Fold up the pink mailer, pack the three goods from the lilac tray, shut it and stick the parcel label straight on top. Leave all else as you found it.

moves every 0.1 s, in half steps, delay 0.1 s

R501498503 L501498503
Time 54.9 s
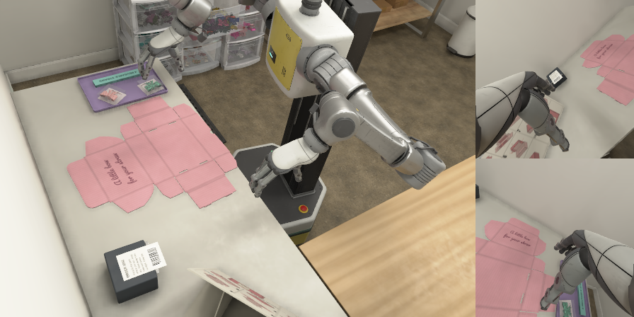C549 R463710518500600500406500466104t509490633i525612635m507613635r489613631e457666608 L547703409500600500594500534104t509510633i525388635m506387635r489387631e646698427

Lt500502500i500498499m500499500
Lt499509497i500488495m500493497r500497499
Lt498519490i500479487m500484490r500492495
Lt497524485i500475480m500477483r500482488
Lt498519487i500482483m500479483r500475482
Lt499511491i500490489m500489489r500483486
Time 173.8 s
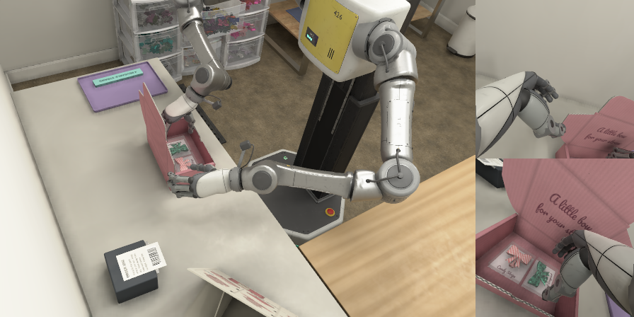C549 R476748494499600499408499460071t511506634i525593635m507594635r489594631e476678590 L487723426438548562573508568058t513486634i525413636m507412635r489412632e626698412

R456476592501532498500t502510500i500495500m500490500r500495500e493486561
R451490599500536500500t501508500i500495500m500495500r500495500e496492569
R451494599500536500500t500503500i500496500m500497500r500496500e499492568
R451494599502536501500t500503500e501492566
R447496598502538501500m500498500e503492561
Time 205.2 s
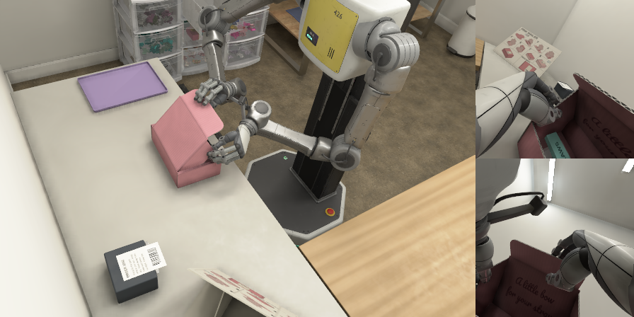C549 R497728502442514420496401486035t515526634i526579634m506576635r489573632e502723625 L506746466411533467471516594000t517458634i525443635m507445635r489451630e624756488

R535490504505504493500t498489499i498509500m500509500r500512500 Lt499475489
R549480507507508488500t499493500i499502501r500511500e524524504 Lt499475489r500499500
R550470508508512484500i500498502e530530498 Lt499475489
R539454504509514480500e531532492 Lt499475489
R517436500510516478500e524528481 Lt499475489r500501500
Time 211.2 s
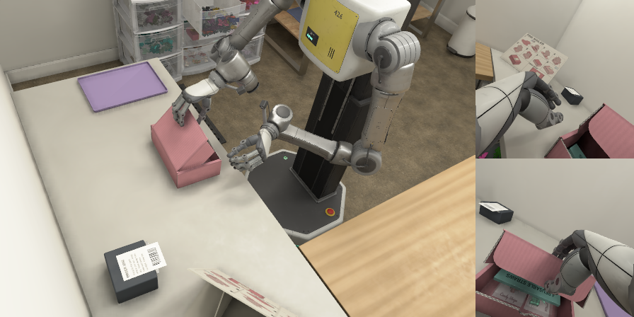C549 R487737491479595476414470459049t513516634i525580635m506582635r489583631e515738592 L526744458412534468474520594015t516465634i525434636m507434636r489434631e645754480

R516522508490500522500t498507499e517516536 L503486439476516483500e521476425
R523530513485500529500t498507499e525520549 L488492451475516480500e505474427
R523534513483500530500t498507499e528522551 L482496457476516478500e498472429
R519538511483500530500t498507499e532520548 L481496459474516478500e497470431
R517538511485500531500t497507499e529518543 L481496459474516478500e497468433
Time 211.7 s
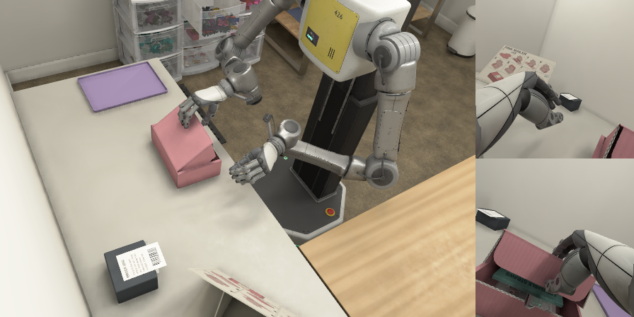C549 R490743493457583465424446465047t513517634i525580636m507581636r489582631e521743603 L524742444415544473494543590015t516465634i525434636m507434636r489434631e648747461

R516538508485500531500t497506499r500499500e525514537 L481496459475518480500e497464433
R514538507485500529500t497506499e519510530 L480498461475518480500e498462435
R511528506489498519500t497506499 L478498460476518478500e495460437
Rt497506499 L477496458476518478500e493456438
Rt496502499m500495498 L478498456476518478500e492454440
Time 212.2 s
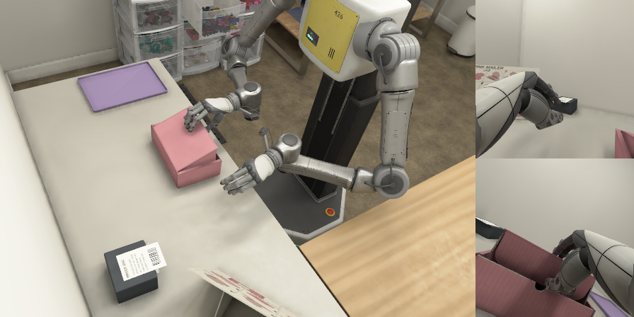C549 R493749494442569457437428471043t514522634i525580636m507582636r489582631e525745609 L518742433420554475518561577015t516465634i525434636m507434636r489434631e647736443

Rt496501499 L475500451474518478500e488452440
Rt496501499 L469502444473518480500e483452443
Rt496501500 L464506440475516480500e475452446
Rt496500500 L457512431478516479500e466454452
Rt496500500 L450516422480516480500e457458459
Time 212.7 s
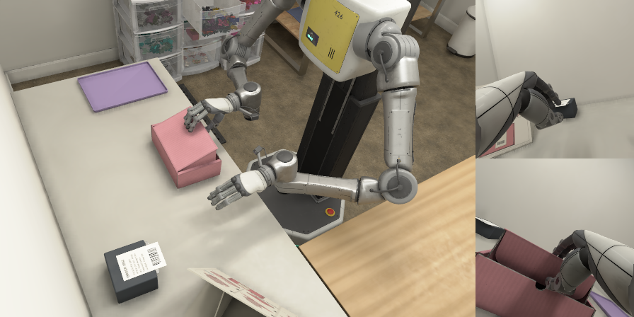C549 R493749494442569457436429471042t514523633i525581636m507582635r489582631e525745609 L507745414428564473544571555015t516465634i525434636m507434636r489434631e641724429

Rt496500500 L445520418479514482500e450464467
Rt496501500 L445522418480514484500e443470475
Rt496501500 L446520421482514485500e441476481
Rt496501500 L450520427484512486500e441482487
Rt496500499 L459516438485510488500
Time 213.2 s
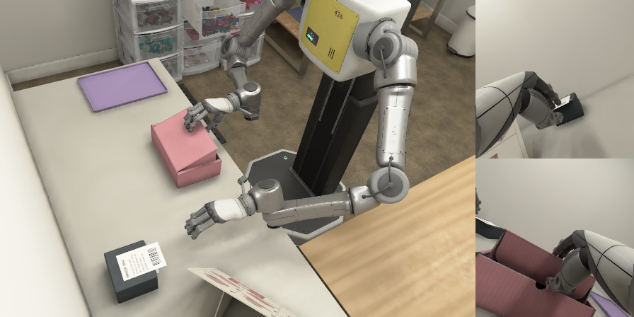C549 R493749494442569457436429471042t514523634i525581636m507582635r489582631e525745609 L494751395434569470559572537015t516465634i525434636m507434636r489434631e627716422

Rt496500499 L466512452489508490500
Rt496500499 L479508471494504494500
Rt496500500
Rt496500500 L499498502
Rt496500500 L501498504
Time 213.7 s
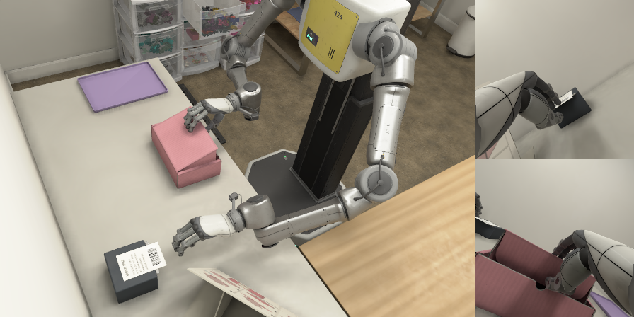C549 R493749494442569457436429471042t514523633i525580636m507582635r489582631e525745609 L490753387436570469563571531015t516465634i525434636m507434636r489434631e621715422

Rt496500500 Lr500499500
R502500501503502492500t498500500i500498500m500498500 L484500496t499504500i500497500m500497500r500496500
R502496501510502478500i500501500m500501500r500501500 L464502487i500496500m500496500r500495500
R501492503515502469500 L454500481
R501490503516502468500t500500499i500501500m500501500r500501500 L454498481
R503490503516500468500i500501500r500501500e489494471 L459498483t500501500
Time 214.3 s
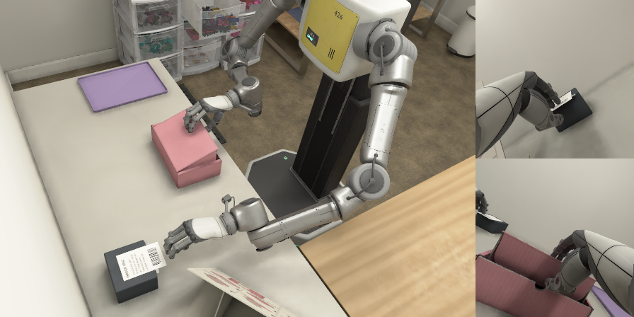C549 R493749494454581463425442466047t514520634i525582636m507584635r489584631e526745605 L482754384436570469563571531023t515469634i525430636m507430636r489429631e610713423

R503492503518498468500t500501500i500502500m500501500r500502500e483490470 L469496487
R503498503518496468500t500501500i500503500m500501500r500503500e483490470 L483496494
R502502505516496468500
R504512506515496471500t500499500i500501500r500501500 L501496503
R505520504513498475500r500499500
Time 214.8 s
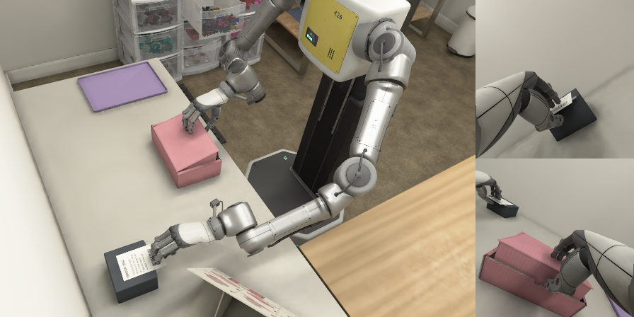C549 R495749495481595476414472458051t513519633i525586636m507588635r489587631e523743599 L476755381436570469563571531024t515469634i525430636m507430636r489429631e604710422

R503526503511498483500r500499500
R503526503507498488500m500496499
R502520505
R501508504501500496500
Rm499495500 L501496504
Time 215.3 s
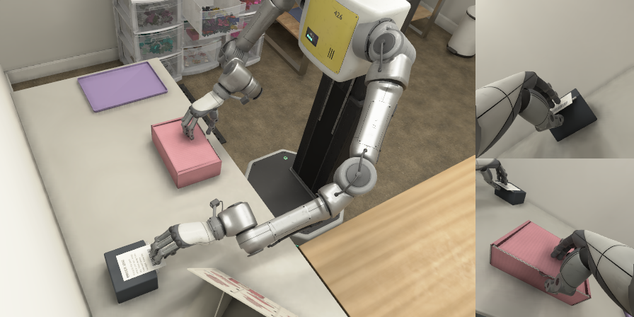C549 R496754496492598482412485455053t513519633i525586636m507590634r489586631e523743598 L476754381436570469563571531024t515469634i525430636m507430636r489429631e604710422

Rm499494501
Rm499493501
Rm499493501
Rm499493501
Rm499492500 L500494506
Rm499492500
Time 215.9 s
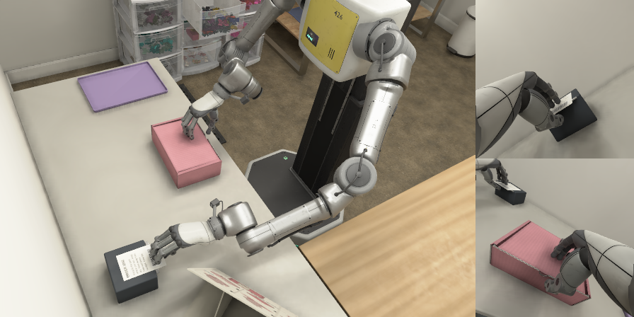C549 R496754496492598483412485455052t513519633i525586636m507589635r489586631e523743597 L476754381436570469563571531024t515469634i525430636m507430636r489429631e604710423

L500496506
Rm499491500
hold
R503504503t500500501i500497500m499495501r500498500 Lt500497500i500504500m500503500r500502500
R501488504t501504501i500494500m499494500r500494500 Lt501494500i500506500m500506500r500504500
R495470507501498496500t501507501i500491500m500491500r500491500e480486491 Li500507500r500504500
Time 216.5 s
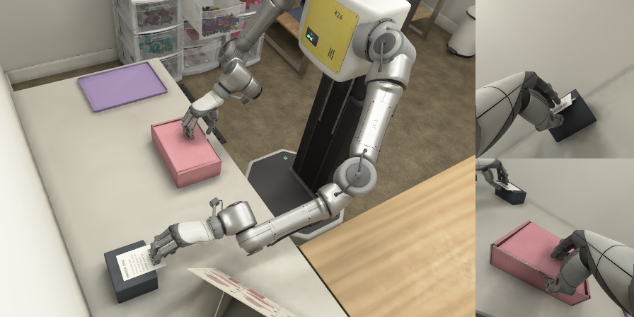C549 R496752496493598483412486454046t514521634i525581636m506584636r489582631e523743597 L476754381436571469563571531015t516465634i525434636m507434636r489431631e604710423

R471456515505492493500t502510500i500490500m500491500r500490500e458472500 Lt501495500i500507500m500506500r500504500
R449454524510482489500t502511500i500489500m500490500r500490500 Lt501495500i500507500m500506500r500504500
R431460532514476486500t502511500i500489500m500489500r500489500 Li500507499m500506499r500504500
R421466535514472484500t502510500i500493500m500489500r500489500 Lt501495500i500506499m500506499r500505500
R419470536515470482500t501503500i500493500m500489500r500495500 Lt500495499i499504499m499502499r500506500
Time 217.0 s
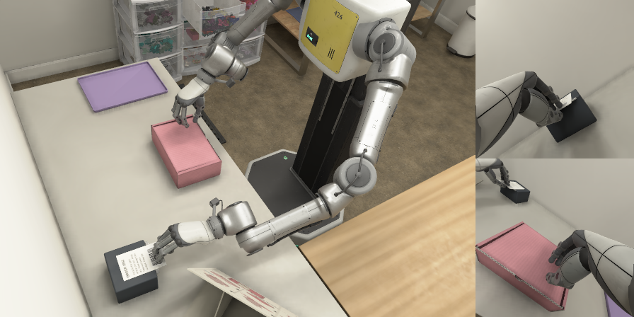C549 R482743502505600493420500440016t516535635i525566636m506569636r489567632e508733600 L476754381436570469563571531005t516462635i526442636m507440636r489437631e604710423

R423472536514472484500t501503500m500494500r500496500 Lt501486495i498507497m499504498r500508500
R433476533514476486500t500502499i500497499m500499499 Lt502479491i497510495m499506496r500508500
R447480528510480489500t501510498i499494498m500498499r500498500 Lt502479491i498511495
R471488515506488494500t500502500i500499500 Lt502481493i498513495m500508497r500504498
Rt500503499i500498499 L502502505501500498500t501482493r500505498
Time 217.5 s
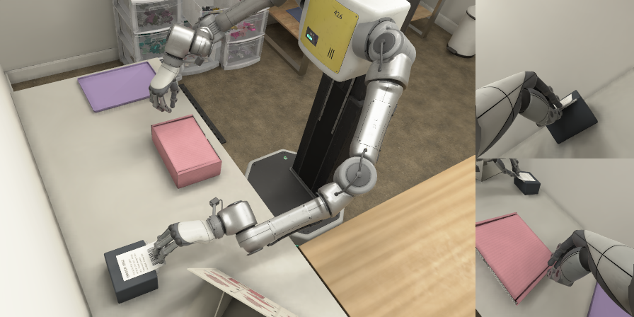C549 R467738510517598506435516425002t517543633i525559635m506562635r489563632e496721604 L476753381436570469563571531000t517458633i525443635m506441635r488444632e604710423

Rt499497501i500502500 L502504505t501482493
Lt501482493
Ri500502501 Lt501482493
Lt501482493
R499500502 Lt501482493
R499502502 Lt501482493
Lt501482493r501505498
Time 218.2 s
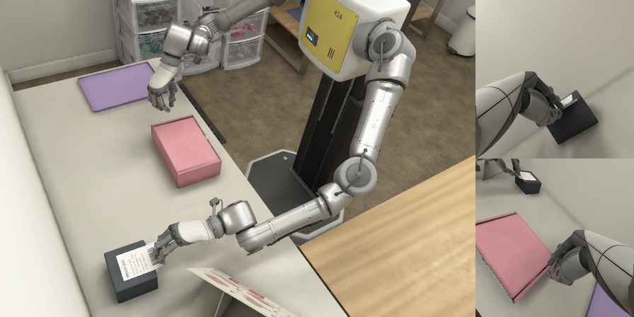C549 R467738510517598506435516426006t517539634i525562635m506561635r489563632e496721604 L476753381436570468563572531000t517458634i526443636m507441635r488445632e604710423

Lt501482493
R501498503 Lt500482493
L502504505t500482493
L504494506t500482493
L504476506t500482493
L507456509t500483494r500505497
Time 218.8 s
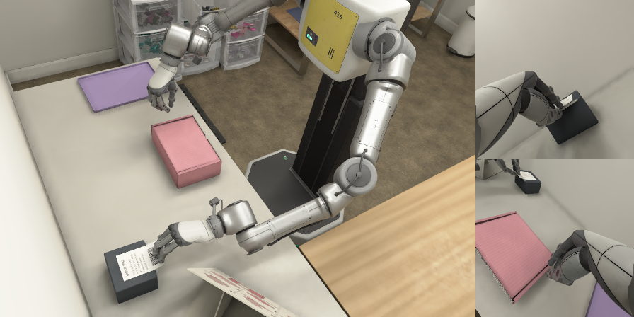C549 R467739510517598506435516426006t517539634i525562635m506561635r489563632e496721604 L476752381436570469563571531000t517457633i526443636m507442635r489445632e605711423

L513438511t500483493i496512495r500506497e522506497
L517426512t500484494r500502499e525476477
L519422513t499485494m499506497r500499501e524450462
L518428526499500502500t499485494i498512495e524442462
L518434545t499485494
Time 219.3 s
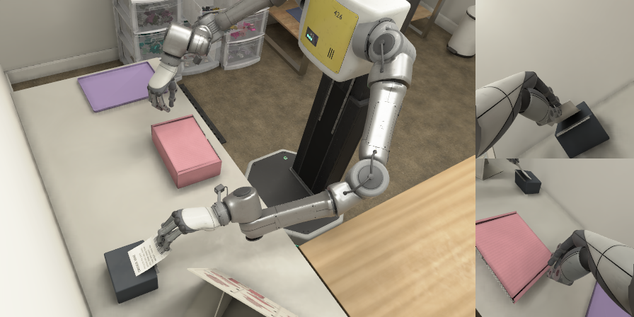C549 R467738510517598506435516426006t517539634i525562635m506561635r489563632e496721604 L480734384436570469563571531000t518455633i524444635m506443635r489449630e614703416

L516452572499500504500t499485494
L512476596496498505500t499485494
L509494610495498507500t498485494e498520510
L508498613495500507500t498486494e493528514
L508498613497500508500t498486494e487534519
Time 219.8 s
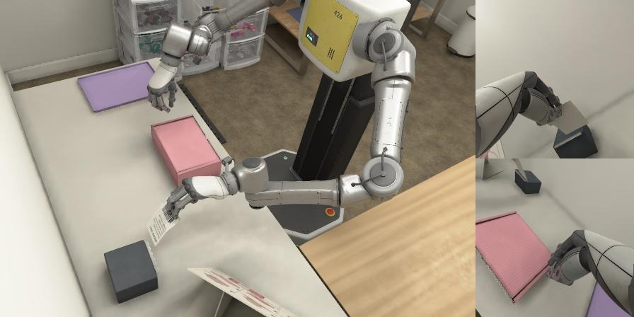C549 R467738510517598506435516426006t517539634i525562635m506561635r489563632e496721604 L483728405434567467560574530000t518455633i524444635m506443635r489448630e617702415

L508500612497500508500t498486494e483540524
L508498612495500509500t497485494e477542528
L508498612495498509500t497485494e473544533
L508500613497498508500t497485494e469546538
L507500611497500508500t497485494e468548542
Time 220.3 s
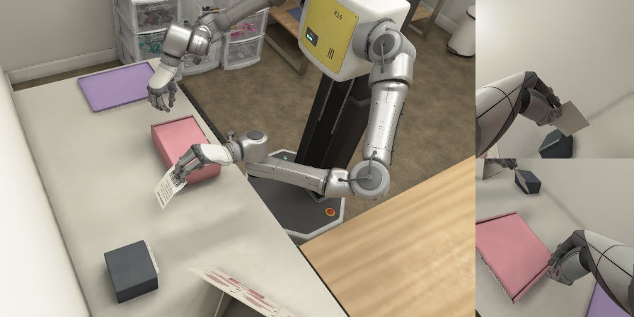C549 R467738510517598506435516426006t517539634i525562635m506561635r489563632e496721604 L485727435430561464554579528000t518455633i524444635m506443635r489448630e612713422

L507500611495500507500t497485494e467548545
L509500610495500507500t496485494e463548548
L509498610497500508500t496486494e462546552
L508498612497500508500t496486494e460544558
L509498605495500507500t496486494e461540560
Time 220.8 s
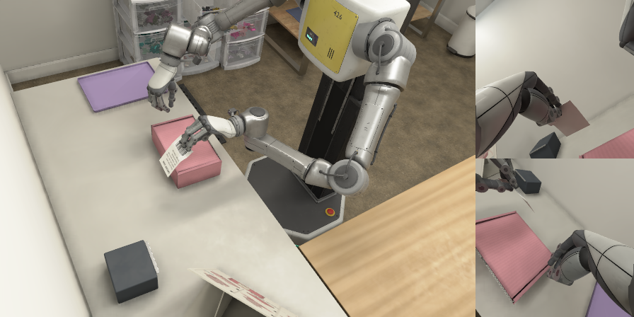C549 R467739510517598506435516426006t517539634i525562635m506561635r489563632e496721604 L486727464426555461548584526000t518456633i524445635m506443635r489448630e603726436

L509500599496500505500t496485494e464536559
L508500584498500506500t495485494e468530552
L505498568498500506500t495486494e473522545
L505500544t495486494e483514530
L504500518t495486494
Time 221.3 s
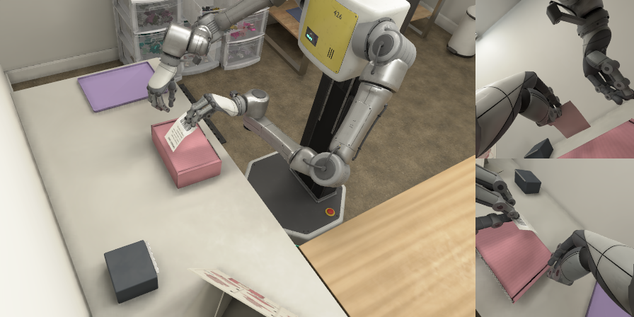C549 R467738510517598506435516426006t517539634i525562635m506561635r489563632e496721604 L488727487423550460544587524000t518456633i524445635m506443635r489448630e596733448

L503498503500500500500t495485494
Lt494485495i498510496
Lt494486495
Lt494486494
L503500499t494485494i498511495
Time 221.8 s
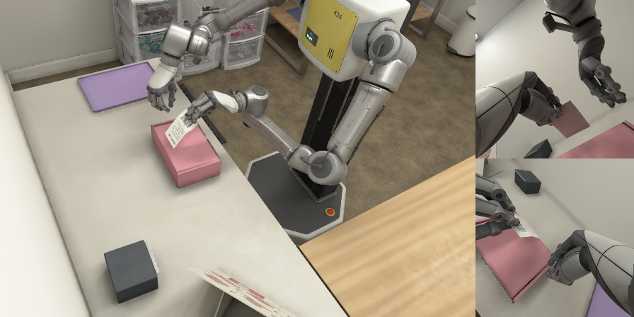C549 R467739510517598506435516426006t517539634i525562635m506561635r489563632e496721604 L488727488424550459544587524000t518456633i524444635m506443635r489448630e596733449

L503500497t493486494
L503500497t493486494
Lt493486494
Lt493485494
Lt493485494
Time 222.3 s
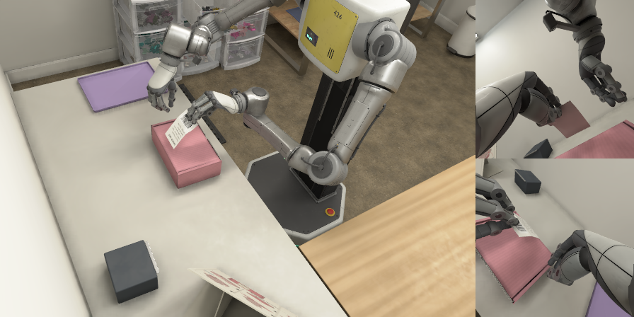C549 R467739510517598506435516426006t517539634i525562635m506561635r489563632e496721604 L488727487423550459544587524000t518456633i524445635m506444635r489448630e596733448

L502500501t493485494
L503512499t493485494
L503526499502502501500t493485494
L506534500t493485494
L510532502502502501500t493485494
L515528505t493485494e511502500
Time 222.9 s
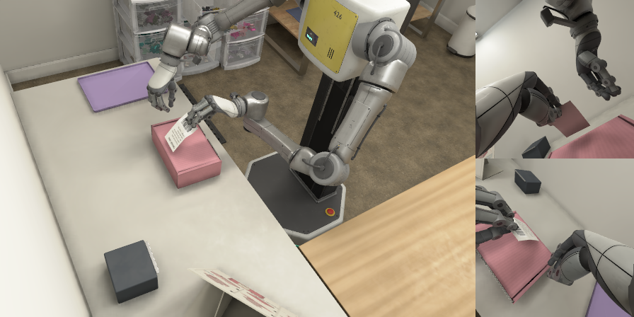C549 R467739510517598506435516426006t517539634i525562635m506561635r489563632e496721604 L489733487423550461544587524000t518456633i524445635m506444635r489448630e599735449

R504498495 L518528509t493485494
R512502472 L518526509t493485494
R522504446 L518528509t493485494
R532506424 L513528505t493485494
R535508415 L509526503t493485494m500506497
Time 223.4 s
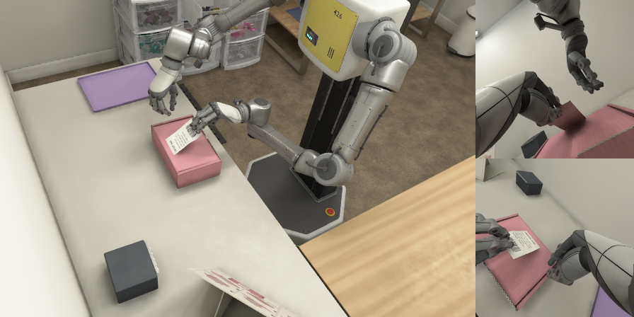C549 R471740500517598506435516426006t517539634i525562635m506561635r489563632e496721595 L493742489423550461544587524000t518456633i524445635m506444635r489448630e602737451

R534506419 L506514502t493485494
R531506426 L504504501t493485494i499510496
R526504439 Lt493485494
R521502452 Lt493485494
R513502475 Lt493485494
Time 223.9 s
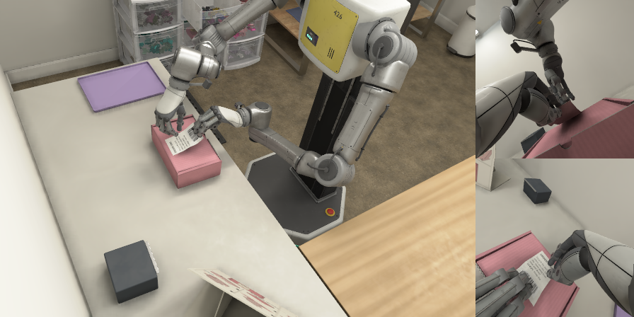C549 R477741482517598506435516426006t517539634i525562635m506561635r489563632e499720579 L493744489423550461544586524000t518456633i525445635m507444635r489448630e603738451

Lt493485494
Lt493485494
Lt493485494
Lt493485494
Lt493485494
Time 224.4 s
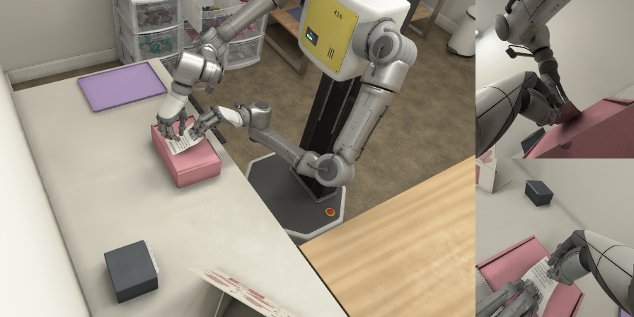C549 R478742480517598506435516426006t517539634i525562635m506561635r489563632e499720578 L493744489423550461544586524000t518456633i525445635m507444635r489448630e603738451

R502496501 Lt493485494
Lt493485494
R502496501 Lt493485494
Lt493485494
Lt493485494
Lt493485494
R502508501 Lt493485494
R502526501 Lt493485494
R502538501 Lt493485494
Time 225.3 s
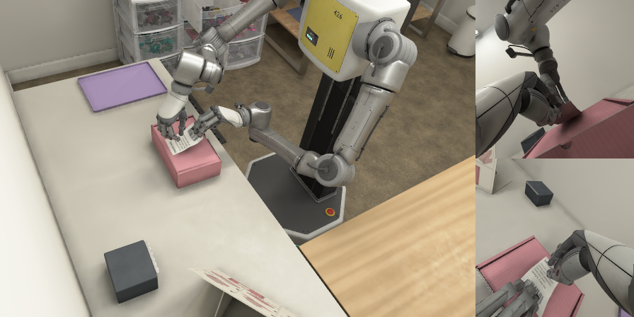C549 R478743480517598506435516426006t517539634i525562635m506561635r489563632e500721578 L493744489423550461544586524000t518456633i525445635m507444635r489448630e603738451

R501540503 Lt493485494
R501536503 Lt493485494
R502528501 Lt493485494
R502518501 Lt493485494
Rm500501501 Lt493485494
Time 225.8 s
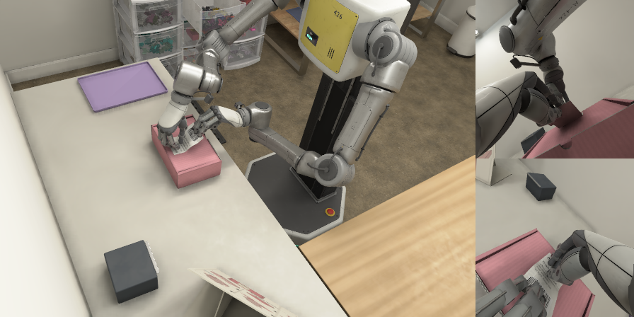C549 R478752480517598506435516425004t517540634i524560635m506560634r489563632e502724579 L493744489423550461544586524000t518456633i525445635m507444635r489448630e603738451

Lt493485494
Ri501503501m500503502 Lt493485494
Rt500499500 Lt493485494
Ri501504501m501504502 Lt496492497i499505498m500503498
Rm501505502 Lt500501500i500501500m500501500
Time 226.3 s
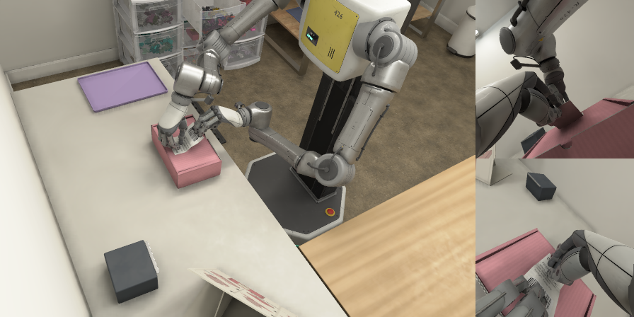C549 R478752480517598506435515425003t517540634i525559635m506559634r489562631e502724579 L493744489423550461544586524000t518456633i525445635m507444635r489448630e603738451

Ri501505502m501505503 Li500499500m500499500r500499500
Rm500506503r499501500 Lt500501500
Ri501505502 Lt500501500i500499500m500498500r500498500
Ri501506501m500507503 Li500498500r500498500
Lt499505500i500495500m500495500r500494500
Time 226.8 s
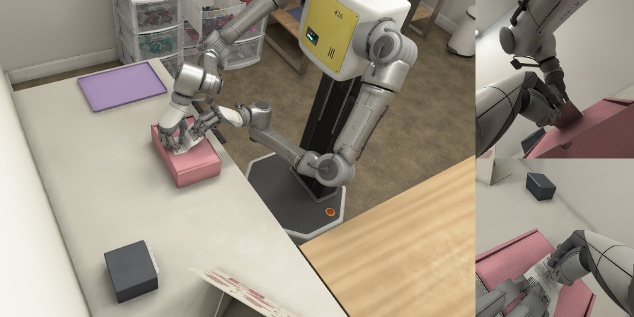C549 R478752480517598506435515425004t517539634i525560635m506560634r488563631e502724579 L493744490423550461544586524000t517458633i525443636m507442635r489447630e603738451

Ri501506502m500507504r501499500 Lt498510501i500491500m500492500r500491500
Ri500506502m501508504 Lt498512501r500490501
Lt498510501r500491501
R501508503m501508504 Lt499508501
Rm500509504
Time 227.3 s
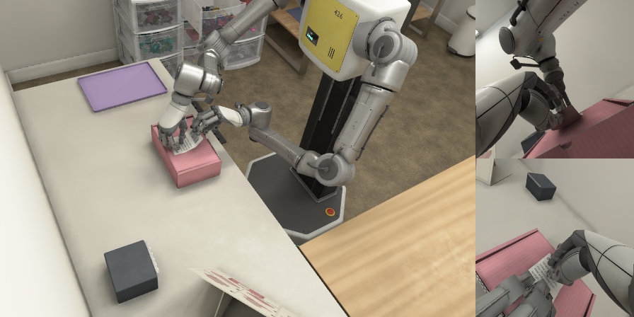C549 R478752480517598506435515425005t517539634i525562635m507560635r489562631e502724579 L493744490423550461544586524020t515470634i525434635m507434635r489434631e603738451

Ri501505502 Lt500502501
Lt500499500
Rm501510504
Lt500497500
Lt500497500
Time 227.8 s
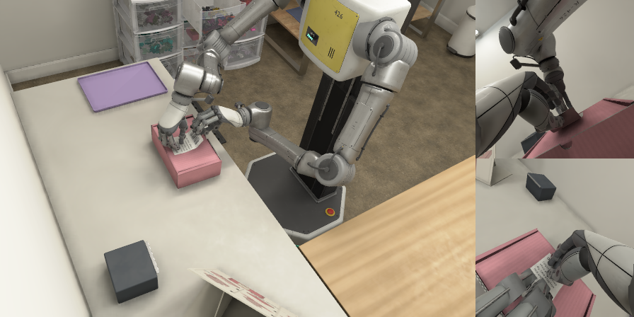C549 R478752480517598505435515425006t517539634i525562636m506561635r489562631e502724579 L493744489423550461544586524022t515472634i525434636m507434635r489433631e603738451

Lt501497500
Lt500497500
Rm500510504
Ri501505501 L499500502t500498500
hold
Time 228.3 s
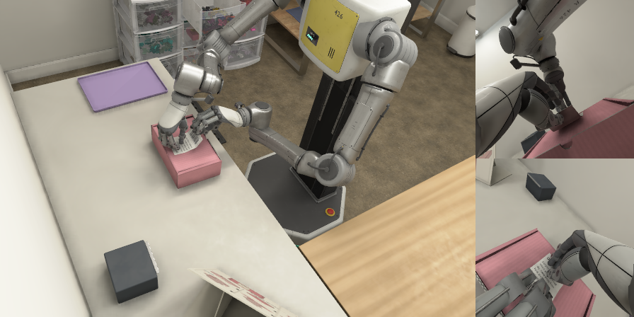C549 R478752480517598506435515425006t517539634i525562636m506561635r489562631e502724579 L493744489423550461544586524018t515468635i525434636m507434635r489433631e603738451

Rm501511504 Lt500499499
hold
hold
hold
Ri501505501 L511498506
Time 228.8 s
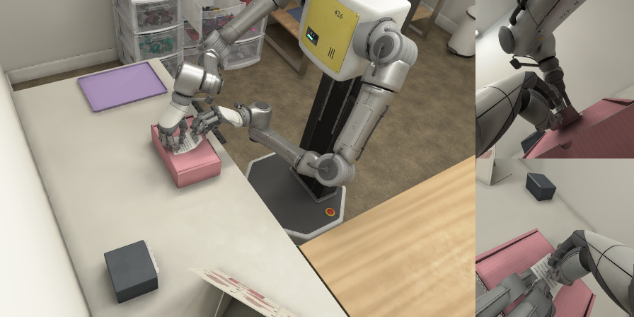C549 R478752480516598506435515426006t517539634i525562636m507561635r489562631e502724579 L493744490423550461544586524018t516468634i525434636m507434635r489433631e603738451

Rm501511505 L521496512
L525498513e509504499
Re497498503 L525498513e507502498
Rm500512505 L525498513t500499501
Ri501503501 L529496508500502500500t500498501
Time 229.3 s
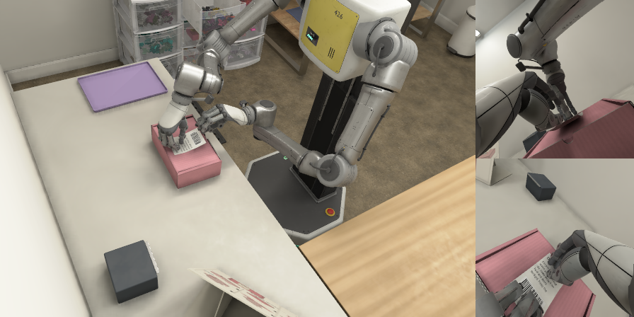C549 R478752480516598506435515425007t517539634i525563635m507561635r489562631e502723580 L499743493423550461544586524017t516467634i525434636m507434635r489433631e606739452

L541492492501504498500
L558486470502508494500t500499500
L570482449503512491500e569460421
Ri500502501 L573478433503516491500e579438405
Rm501512505 L573478427502516490500e588424404
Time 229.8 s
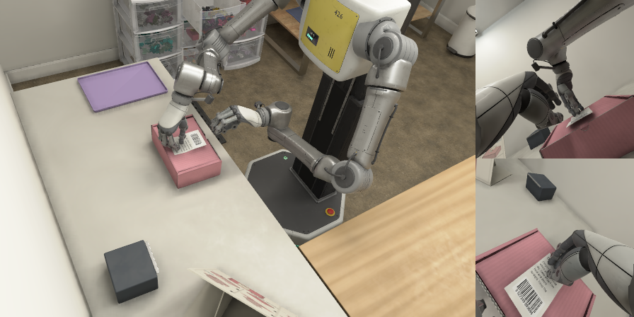C549 R479752480517598506435515425007t517539634i525563636m506561635r489562631e502723580 L513740486423555468550584522016t516466635i525434636m507434635r489433631e621731436

L573478427502516490500e589412413
Ri500502501 L569478433502514490500e586406423
Rm501513505 L562480440503512491500e580406438
L553484449503510492500e568414452
Ri500502500 L542486460500510494500e553424466
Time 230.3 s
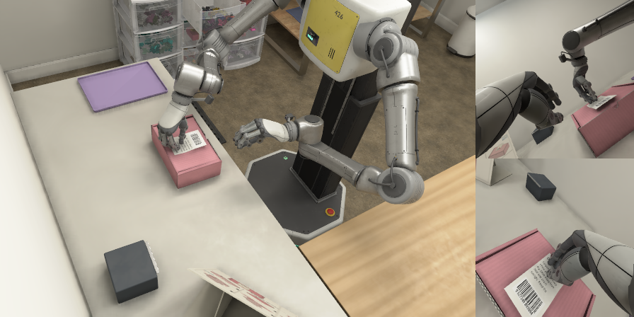C549 R478752480516598506435515425007t517539634i525562636m506562635r489562631e502723580 L531735468424562480560578517016t516466635i525434636m507434635r489433631e644707417

L523492477499506496500
Ri500501500
hold
hold
hold
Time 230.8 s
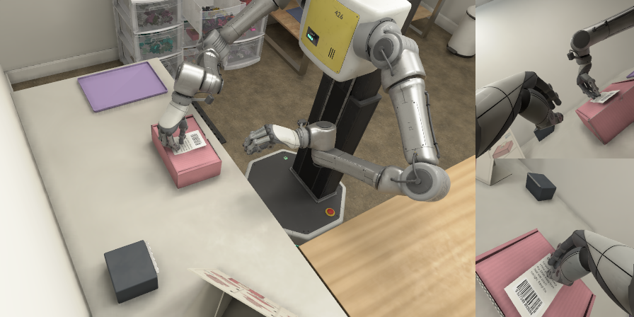C549 R478752480516598506435515425007t517539634i525563636m506561635r489562631e502723580 L536734464425564483563577514016t516466635i525434636m507434635r489433631e648701415

hold
R502488505i500500501
R508470507i500500501m501513506
R521468512i500499499
R536476517i500499499m500493497
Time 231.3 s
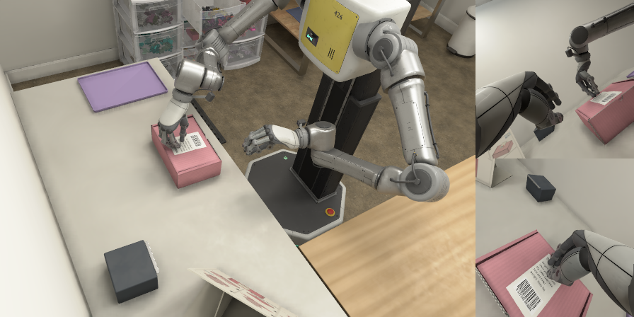C549 R480748481517598506435516426013t517539634i525562636m507574641r489562631e501723580 L535734464425564483563577515016t516466635i525434636m507434635r489433631e648701415

R541498521m499489495
R537518520m499490495
R523530513
R511534506
R503522503m500499500
